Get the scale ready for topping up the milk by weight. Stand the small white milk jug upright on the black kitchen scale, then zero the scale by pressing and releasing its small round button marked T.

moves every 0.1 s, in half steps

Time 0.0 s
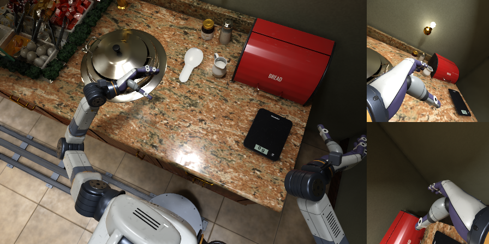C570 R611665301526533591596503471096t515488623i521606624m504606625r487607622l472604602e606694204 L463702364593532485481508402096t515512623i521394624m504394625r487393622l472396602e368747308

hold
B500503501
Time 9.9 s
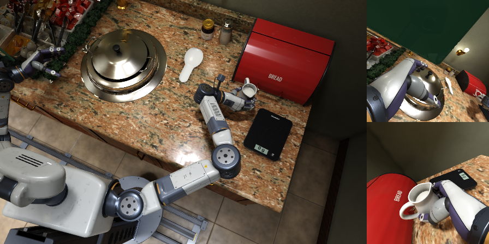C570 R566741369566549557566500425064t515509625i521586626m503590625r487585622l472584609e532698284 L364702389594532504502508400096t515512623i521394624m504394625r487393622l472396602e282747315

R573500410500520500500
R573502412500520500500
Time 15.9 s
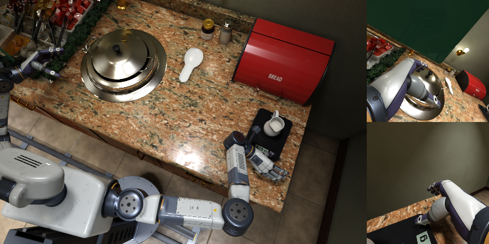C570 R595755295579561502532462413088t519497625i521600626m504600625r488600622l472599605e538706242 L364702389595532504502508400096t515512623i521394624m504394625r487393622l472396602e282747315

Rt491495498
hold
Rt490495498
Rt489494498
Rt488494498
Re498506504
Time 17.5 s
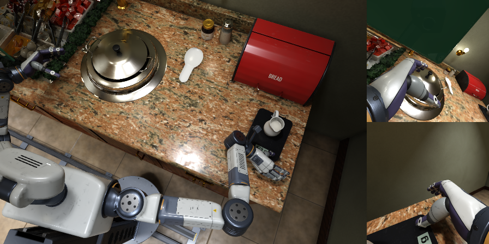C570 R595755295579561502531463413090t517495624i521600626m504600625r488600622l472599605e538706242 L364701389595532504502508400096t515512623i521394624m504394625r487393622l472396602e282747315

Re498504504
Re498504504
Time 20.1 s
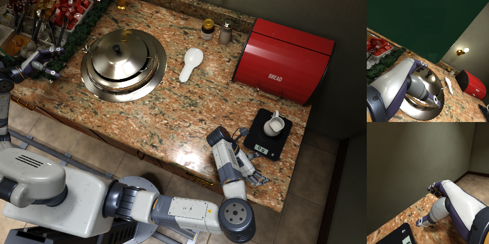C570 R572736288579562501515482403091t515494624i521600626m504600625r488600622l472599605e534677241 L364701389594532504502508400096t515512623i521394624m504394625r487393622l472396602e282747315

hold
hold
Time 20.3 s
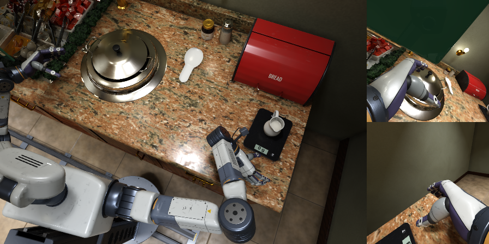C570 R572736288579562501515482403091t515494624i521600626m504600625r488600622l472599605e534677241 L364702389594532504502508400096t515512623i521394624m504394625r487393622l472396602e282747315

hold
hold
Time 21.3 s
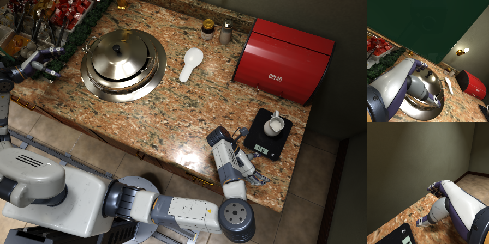C570 R572736288579562501515482403091t515494624i521600626m504600625r488600622l472599605e534677241 L364702389594532504502508400096t515512623i521394624m504394625r487393622l472396602e282747315

done
